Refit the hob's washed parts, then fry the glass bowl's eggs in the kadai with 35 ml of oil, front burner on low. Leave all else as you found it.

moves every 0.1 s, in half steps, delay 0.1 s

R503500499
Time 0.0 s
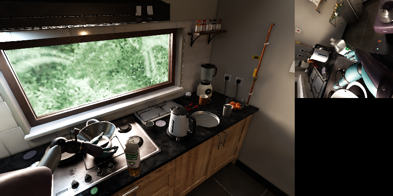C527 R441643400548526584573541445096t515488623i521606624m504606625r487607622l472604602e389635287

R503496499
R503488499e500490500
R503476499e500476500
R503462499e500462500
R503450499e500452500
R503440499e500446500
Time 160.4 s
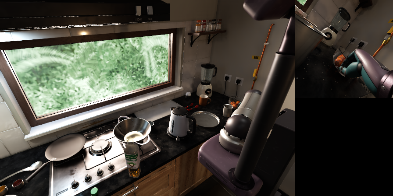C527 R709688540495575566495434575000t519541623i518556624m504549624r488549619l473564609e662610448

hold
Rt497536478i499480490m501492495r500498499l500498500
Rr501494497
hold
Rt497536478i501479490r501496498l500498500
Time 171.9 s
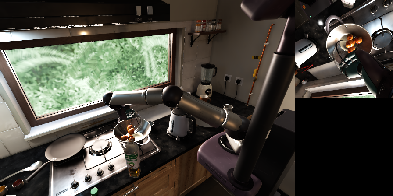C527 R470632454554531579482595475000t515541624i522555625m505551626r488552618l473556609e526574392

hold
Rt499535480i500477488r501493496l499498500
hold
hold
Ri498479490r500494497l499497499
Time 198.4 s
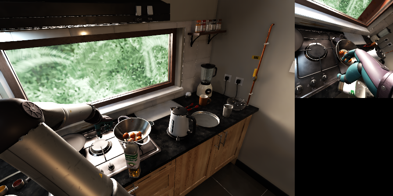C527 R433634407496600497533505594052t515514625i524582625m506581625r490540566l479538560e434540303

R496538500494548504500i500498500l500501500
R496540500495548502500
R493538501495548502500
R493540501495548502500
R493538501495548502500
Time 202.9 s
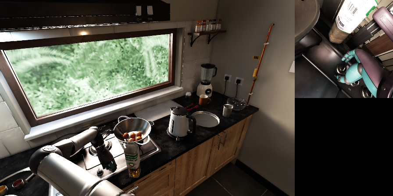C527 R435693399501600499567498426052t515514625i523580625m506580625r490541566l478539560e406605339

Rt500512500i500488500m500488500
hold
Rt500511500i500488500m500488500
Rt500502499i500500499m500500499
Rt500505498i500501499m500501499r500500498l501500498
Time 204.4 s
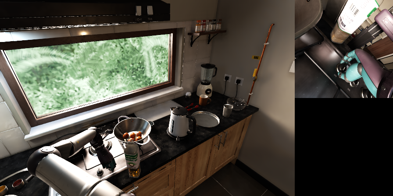C527 R435693399501600499574499433025t516525624i524565625m506566625r490542559l478541553e405604337

R504500497500454500500r500501498l500501498
R503500499500454500500
R503500499501454498500
R501500498501452498500e481500454
R502500496501452498500i499493498m500492497r500501499
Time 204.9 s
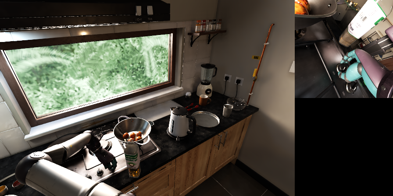C527 R435693400502600500592498461025t515526624i523565625m506566625r490543557l478542551e401603329

R502500496500452500500
R502500496500452500500
R501500498500452500500
R501500498500452500500e488494458
R501500498500452500500
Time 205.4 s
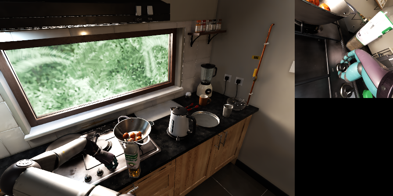C527 R435693400502600500600498495025t516526624i523565625m506566625r490543556l478542551e398601320

R501500498500452500500
R499500497500454500500
R499500497500454500500
R499500497500452500500
R499500497500452500500
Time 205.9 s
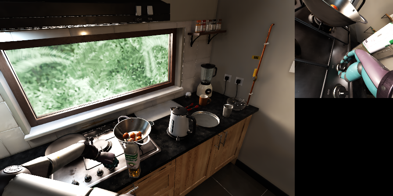C527 R435693400502600500596498529025t516526624i523566625m506567625r490543556l478542551e397598313

R500500496500452500500
R500500496502452501500
R500500496501452503500
R499500497499452502500
R499500497500452500500
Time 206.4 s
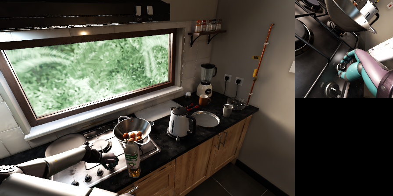C527 R435693400501600501580498560025t516527624i523566625m506567625r490543556l478542551e398591310

R497500496500452500500
R500500496500452500500
R500500496499454502500
R500500496499454502500t499515496i499491498m500489496
R500500496499452502500
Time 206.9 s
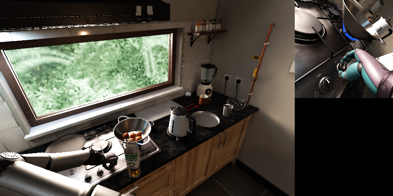C527 R435693399501600502555498583025t515527624i524567625m506568625r490543556l478542551e402580314

R500500496499452502500
R500500496499452502500
R500500496499452502500t500514496
R500500496500452500500
R500500496499452502500t501513497m499489496
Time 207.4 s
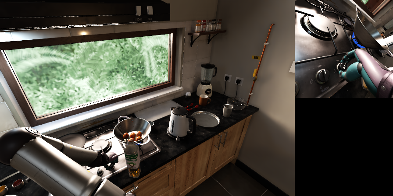C527 R435693399501600502524498597025t514527624i524567625m507568625r490543556l478542551e413568326

R500500496499452502500
R500500496499452502500i499492498
R500500496499452502500t501512497m500490496
R500498496499452502500
R500498496499452502500t501511497
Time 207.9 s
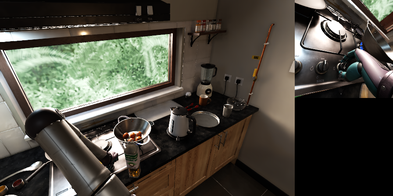C527 R435693399500600502489498599025t514527624i524567625m506568625r490543556l478542551e426562339

R500498496500452500500t502511497
R501498494500454500500
R501498494500458500500
R500498496499464502500
R500498496499474502500
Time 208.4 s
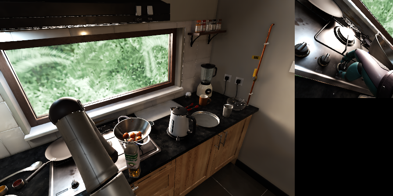C527 R435693399500600502459498591025t515527624i524567625m506568625r490543556l478542551e437559348

hold
Rt500513497i499491498
Rt499513497
hold
Rt499512497
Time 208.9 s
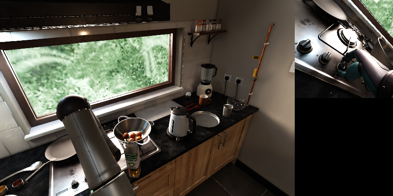C527 R435693399499600502454498589025t516527624i524567625m505568625r490543556l478542551e439559350

Rt499506498i499496499m500495498
Rt501500500i499500500m500499500
Rt500498500i500502500m500502500
Rt500496500i500504500m500504500
Rt500494500i500505500m500506500r500499502l500499501
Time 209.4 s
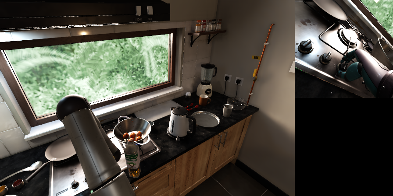C527 R435693399499600502453498588030t516525624i524569626m505570625r490543556l478542551e439559350

R501500498t499496500m501505500r500500504l501498505
Rm501501500r500499504l500499503
Rt499499500r500497504l501498503
R501490498r500498504l501498503
R502474496m500499500r500499505
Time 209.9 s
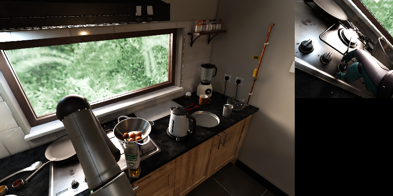C527 R435693399499600502453498588037t515521624i524573626m506573625r490540562l479539556e439559350

R504452496
R504430496l500500501
R503414495502500501500l500500501
R499406493505502503500
R495408493513504505500l500501501
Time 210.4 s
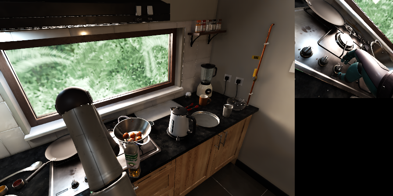C527 R435679398498600503453497588037t515521624i524573626m506573625r490540566l479538559e447547341

R487414491522508509500
R479424489531510514500
R475432487537512516500
R475438487538512517500
R476440490539512515500
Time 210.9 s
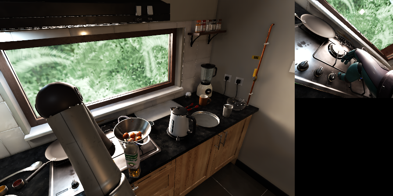C527 R430663397490597524461474588037t515521624i524573626m506573625r490540566l479539559e444540326

R479446492537512516500
R483456494531510514500
R489470495522508509500
hold
R501492498
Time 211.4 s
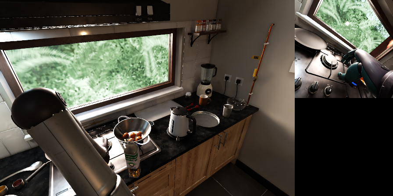C527 R426654396484588544470453583037t515521624i524573626m506573625r490540566l479539559e440540319

hold
hold
hold
Rt500488500i500511500m500512500
Rt500478500i500521500m500521500
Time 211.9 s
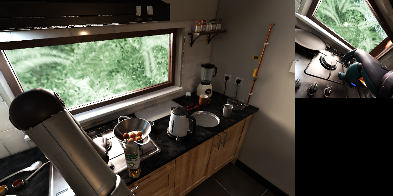C527 R426654396484588544470453583043t515518624i524576626m506576626r490540566l479539559e439540319

Rt500481500
hold
hold
Rm500501500
hold
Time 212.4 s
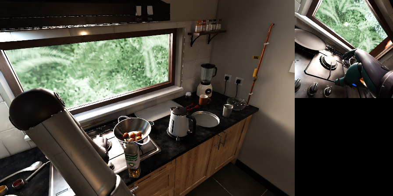C527 R426654396484588544470453583080t515499624i524594626m506594626r490540566l479539559e439540319

hold
hold
hold
hold
hold
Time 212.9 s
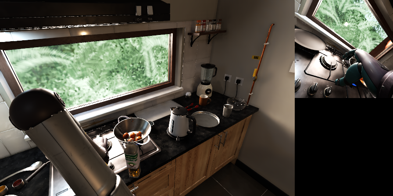C527 R426654396484588544470453583080t515499624i524594626m506594626r490540566l479539559e439540319

hold
hold
hold
hold
hold
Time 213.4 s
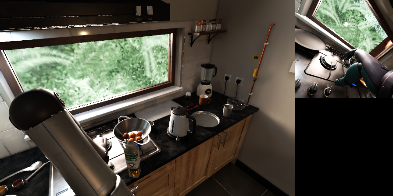C527 R426654396484588544470453583080t515499624i524594626m506594626r490540566l479539559e439540319

hold
hold
hold
hold
hold
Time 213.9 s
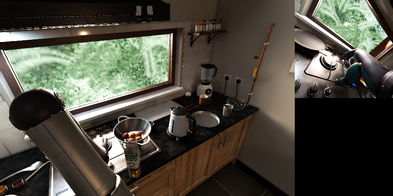C527 R426654396484588544470453583080t515499624i524594626m506594626r490540566l479539559e439540319

done
